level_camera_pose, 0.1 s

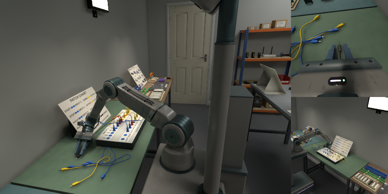R -413 614 854, -20 59 -78, -97 0 25, 27. Base. Camera 639, -1 32 95, 100 5 0
R397653463480559422403500525027 B500500500

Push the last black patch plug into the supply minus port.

R397655464
